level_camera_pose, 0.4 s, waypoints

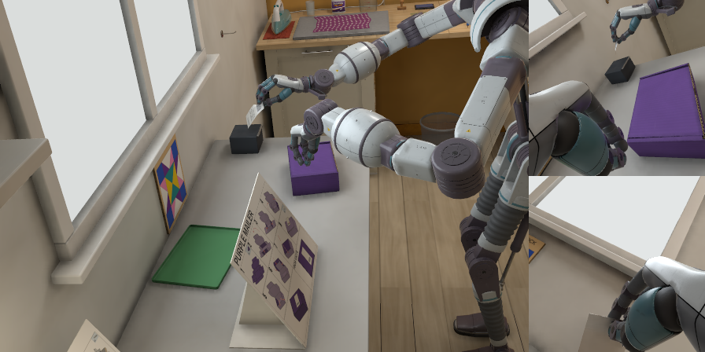R -112 934 2282, -81 57 -15, -56 -82 -11, 0, tips 22 54 152, 30 72 154, 6 67 154. L 26 948 1802, -7 99 12, 52 14 -85, 0, tips 21 -49 153, 30 -64 155, 6 -63 154. Base. Camera 1941, -6 48 87, 99 11 0
R472734821419557485444418489000t500500500i500500500m500500500 L506737701493599512552514415000t500500500i500500500m500500500 B500500500

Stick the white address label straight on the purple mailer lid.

R476729814419556482445417494000t500503499i500497499m500498499 Lt500498499i500503499m500501500
